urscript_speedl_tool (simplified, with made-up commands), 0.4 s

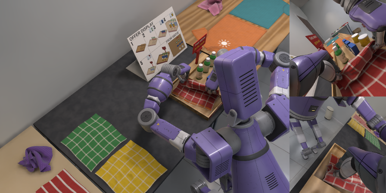R 352 1177 1004, 16 97 18, -64 24 -73, 0, tips 15 37 125, 21 49 125, 4 48 126, -13 47 122. L 202 1173 1110, 15 97 18, -64 23 -73, 0, tips 15 -37 125, 20 -51 126, 3 -49 126, -13 -47 122. Base. Camera 1256, -2 77 64, 100 3 0

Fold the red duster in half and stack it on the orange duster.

right: speedl(in_tool([-0.004, 0.049, 0.034, -0.08, -0.01, -0.01]), a=5)
right: rq_move(255)
right: set_thumb([0.000, 0.000, 0.000])
right: set_index([0.000, 0.000, 0.000])
right: set_middle([0.000, 0.000, 0.000])
right: set_ring([0.000, 0.000, 0.000])
left: speedl(in_tool([-0.001, 0.048, 0.037, -0.09, 0.01, -0.01]), a=5)
left: rq_move(255)
left: set_thumb([0.000, 0.000, 0.000])
left: set_index([0.000, 0.000, 0.000])
left: set_middle([0.000, 0.000, 0.000])
left: set_ring([0.000, 0.000, 0.000])
set_base([0.000, 0.000, 0.000])
